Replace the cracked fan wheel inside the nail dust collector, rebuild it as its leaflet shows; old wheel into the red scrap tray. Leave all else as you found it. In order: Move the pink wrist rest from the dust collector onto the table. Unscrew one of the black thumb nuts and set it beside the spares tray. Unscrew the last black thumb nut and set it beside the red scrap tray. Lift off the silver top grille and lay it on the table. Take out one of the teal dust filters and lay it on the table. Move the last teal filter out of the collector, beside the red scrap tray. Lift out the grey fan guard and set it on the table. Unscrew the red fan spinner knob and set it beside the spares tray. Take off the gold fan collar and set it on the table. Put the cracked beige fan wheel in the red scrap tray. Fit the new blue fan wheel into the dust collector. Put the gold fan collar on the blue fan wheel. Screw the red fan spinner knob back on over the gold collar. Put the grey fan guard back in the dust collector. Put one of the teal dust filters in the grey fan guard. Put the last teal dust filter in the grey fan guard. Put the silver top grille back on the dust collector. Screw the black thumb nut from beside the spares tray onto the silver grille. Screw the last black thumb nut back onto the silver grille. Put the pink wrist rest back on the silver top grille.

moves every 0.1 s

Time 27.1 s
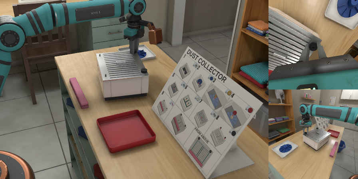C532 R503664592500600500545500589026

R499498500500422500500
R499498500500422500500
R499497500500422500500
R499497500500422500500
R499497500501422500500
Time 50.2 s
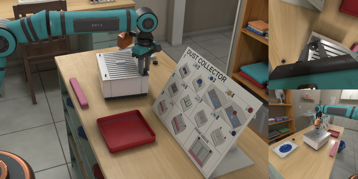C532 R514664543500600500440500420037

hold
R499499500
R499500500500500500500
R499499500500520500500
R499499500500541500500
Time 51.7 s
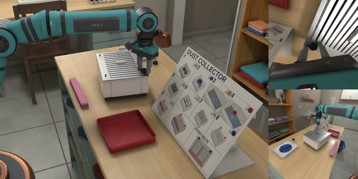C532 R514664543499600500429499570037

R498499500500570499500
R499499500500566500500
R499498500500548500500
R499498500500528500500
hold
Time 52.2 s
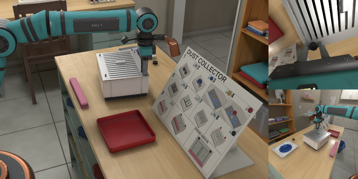C532 R514664543500600501490499600037

hold
hold
hold
R499498500499500500464
hold
hold
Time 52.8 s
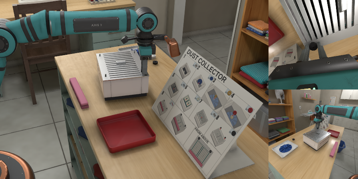C532 R514664543500600500492500600027

hold
R498499500500497500500
R498498500500480500500
R498498500500460500500
R498498500500443500500
R498498500500435500500
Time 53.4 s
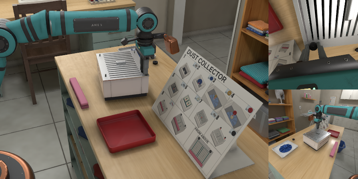C532 R514664543500600500461500592027

R499498500500432500500
R499498500500431500500
R499498500500431500500
R499498500500431500500
R498498500500431500500
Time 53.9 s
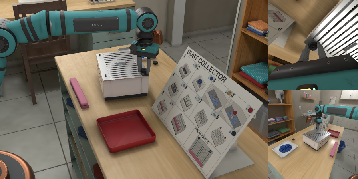C532 R514664543500600500403500526027

R498498500501430500500
R498498500501430500500
R498498500501430500500
R498498500500431500500
R498498500500434500510
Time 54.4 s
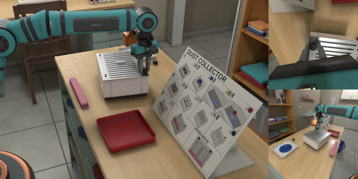C532 R514664543500600500422500438027

R498498500500452500500
R498498500500471500500
hold
R499499500500500500500
R499499500500520500500
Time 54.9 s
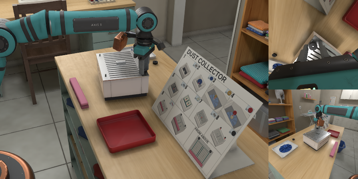C532 R514664543500600500455500411037

R499499500500541500500
R499499500500557500500
R499499500500566500500
R499498500500568500500
R498498500500569500500
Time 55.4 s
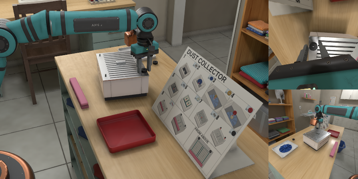C532 R514664543499600500409499459037

R498498500500569499500
R498499500500569499500
R498498500500569499500
R499498500500569500500
R499498500500569500500
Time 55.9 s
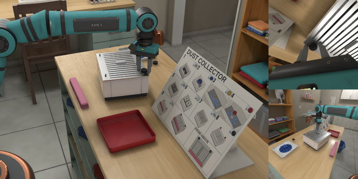C532 R514664543500600500412500548037

R499498500500569500500
R498499500500570499500
R498498500500566499500
R498498500500549499500
R499498500
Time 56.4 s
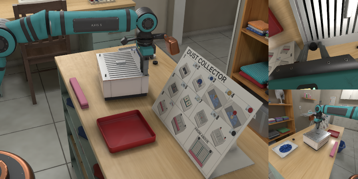C532 R514664543500600501481499598037

R499499500499512500500
hold
hold
R499498500500500500500
R498498500500500500463
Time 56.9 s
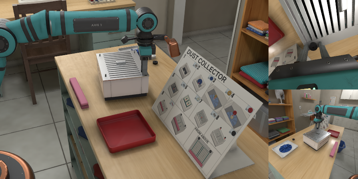C532 R514664543500600500492500600037

hold
hold
hold
R498498500500496500500
R498498500500479500500
R498498500500459500500
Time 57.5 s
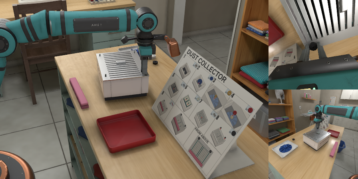C532 R514664543500600500487500599026

R498498500500443500500
R498498500500435500500
R498498500500432500500
R498498500500431500500
R498498500500430500500
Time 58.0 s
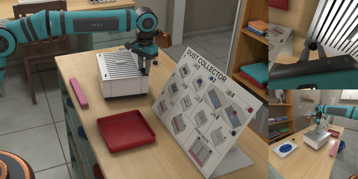C532 R514664543500600500419500559026

R498498500500430500500
R498498500500431500500
R498498500500431500500
R498498500500431500500
R498498500500431500500
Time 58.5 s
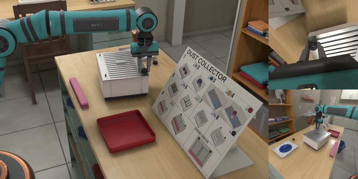C532 R514664543500600500404500471026

R498498500500431500500
R498498500500434500510
R498498500500451500500
R499498500500471500500
hold
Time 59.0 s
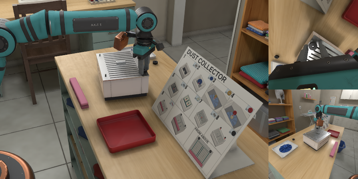C532 R514663543500600500452500412036

R499498500500500500500
R499498500500520500500
R498498500500541500500
R499499500500557500500
R499499500500565500500
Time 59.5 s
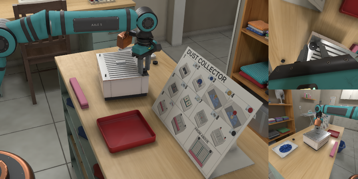C532 R514663543500600500429500430036

R499499500500568500500
R498499500500569500500
R498499500500569499500
R498498500500569499500
R498498500500569499500
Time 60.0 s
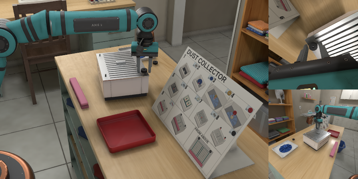C532 R514664543500600500401500513036

R499498500500569500500
R499498500500569500500
R499498500500569500500
R498498500500570499500
R498498500500566499500
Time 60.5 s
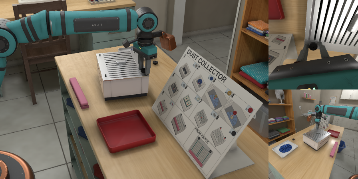C532 R514664543499600500451499587036

R498499500500549500500
R499499500500529500500
hold
R499498500
hold
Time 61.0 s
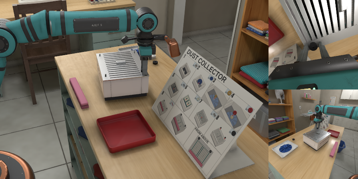C532 R514664543500600501492499600036

hold
R498498500500499500464
hold
hold
hold
R498498500500497500500
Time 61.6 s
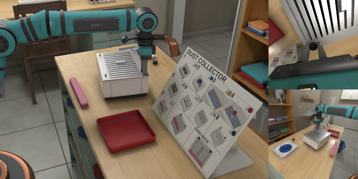C532 R514664543500600500492500600027

R498498500500480500500
R498498500500460500500
R498498500500443500500
R498498500500434499500
R498498500500432499500
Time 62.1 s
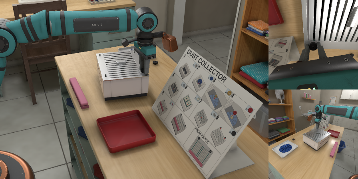C532 R514664543500600500445500584027

R498498500500431499500
R498498500500431500500
R498498500500431500500
R498498500500431500500
R498498500500431500500
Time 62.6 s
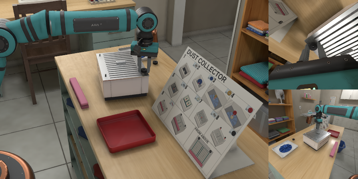C532 R514664543500600500400500507027

R498498500500430500500
R498498500500430500500
R498498500500431500500
R498498500500434500510
R498498500500451500500
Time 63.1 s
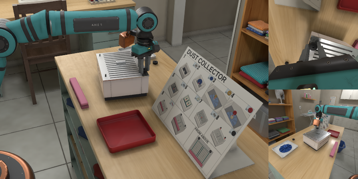C532 R514663543500600500434500425033

hold
hold
R499499500500500500500
R499499500500520500500
R499499500500541500500
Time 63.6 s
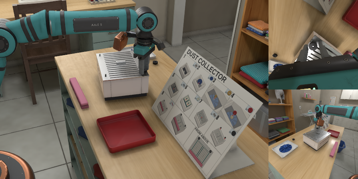C532 R514663543500600500451500413037

R499499500500557500500
R499498500500565500500
R499498500500568499500
R498498500500569499500
R498498500500570499500
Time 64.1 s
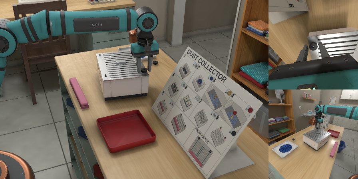C532 R514663543500600500403500476037

R498498500500569500500
R499498500500569500500
R499499500500569500500
R499499500500569499500
R498499500500569499500
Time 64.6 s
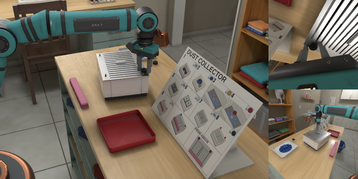C532 R514664543499600500423499563037

R498498500500569499500
R498498500500566500500
R499498500500549500500
R499498500500529500500
hold
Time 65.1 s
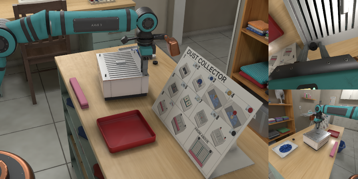C532 R514664543500600501489499599037

hold
hold
hold
R498499500500500500463
hold
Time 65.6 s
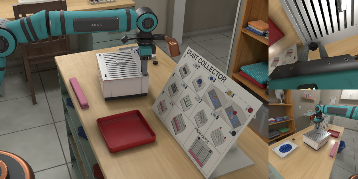C532 R514664543500600500492500600027

hold
hold
R499498500500496500500
R499498500500479500500
R499498500500459500500
R499498500500443499500
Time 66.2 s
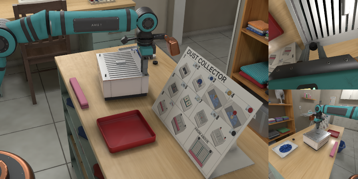C532 R514663543500600500476499597026

R498498500500435499500
R498498500500432499500
R498498500500431500500
R498498500500431500500
R498498500500431500500
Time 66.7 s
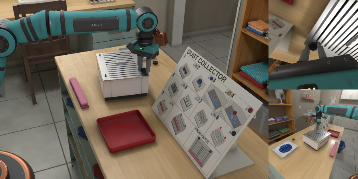C532 R514663543500600500410500543026

R498498500500431500500
R498498500500431500500
R498498500500431499500
R498498500500431500500
R498498500500431500500
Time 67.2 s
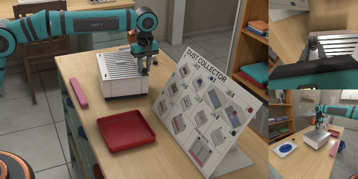C532 R514663543500600500411500454026

R498498500500434500510
R498498500500451500500
R498498500500471500500
R499498500
R499498500500500500500
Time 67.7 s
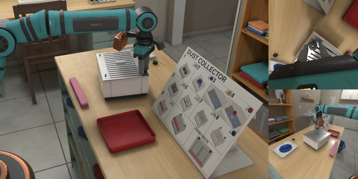C532 R514663543500600500454500411036

R499498500500520500500
R499499500500541500500
R499499500500557500500
R499499500500565500500
R498499500500568500500
